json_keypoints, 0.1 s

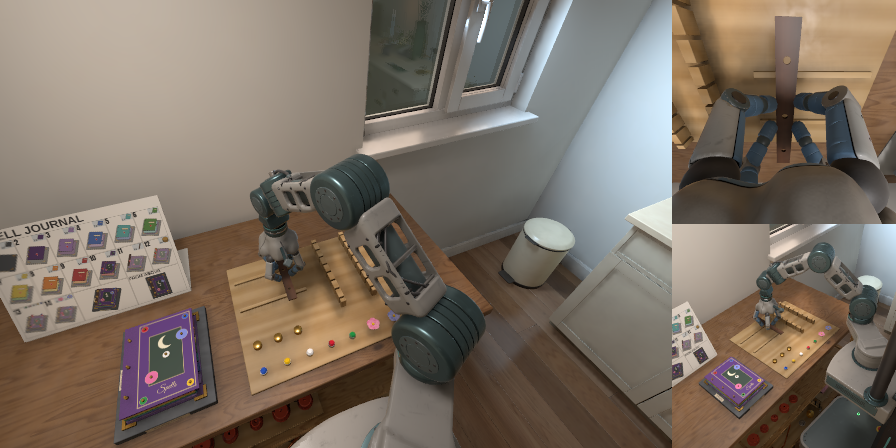R 597 92 88, 1 0 -100, 66 75 0, 34, tips 0 -25 157, 30 0 157, 0 29 157, -26 0 157. Base. Camera 18 135 795, 69 -24 -69, -33 -94 0
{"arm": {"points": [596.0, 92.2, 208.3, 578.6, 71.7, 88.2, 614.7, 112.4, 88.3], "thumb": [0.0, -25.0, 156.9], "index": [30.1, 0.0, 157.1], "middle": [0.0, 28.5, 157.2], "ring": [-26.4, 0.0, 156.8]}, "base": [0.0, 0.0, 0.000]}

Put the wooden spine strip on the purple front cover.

{"arm": {"points": [583.2, 130.3, 220.1, 570.3, 115.2, 100.1, 596.4, 144.8, 100.1], "thumb": [0.0, -22.1, 155.8], "index": [22.2, 0.0, 154.4], "middle": [0.0, 21.5, 155.0], "ring": [-20.2, 0.0, 154.2]}, "base": [0.0, 0.0, 0.001]}
